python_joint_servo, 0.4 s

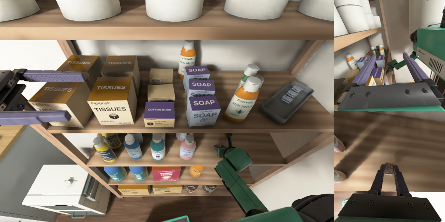R joints -25 22 -3 104 -4 -44 -146, 411 -354 51, 58 -19 -79, -25 -97 5, 26. L joints 27 40 2 106 -49 89 -55, 347 109 563, -13 -99 -7, -99 13 -7, 80. Torso joints 945. Camera 128 -16 734, 64 -14 -75, -21 -98 0
right.servo_j([-0.445, 0.382, -0.060, 1.806, -0.078, -0.763, -2.544])
right.gripper.move(0.026)
left.servo_j([0.464, 0.701, 0.030, 1.853, -0.855, 1.556, -0.953])
left.gripper.move(0.080)
torso.move(0.945)

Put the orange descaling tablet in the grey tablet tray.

right.servo_j([-0.536, 0.214, 0.072, 1.827, -0.433, -0.777, -2.393])
right.gripper.move(0.022)
left.servo_j([0.463, 0.701, 0.029, 1.852, -0.855, 1.557, -0.955])
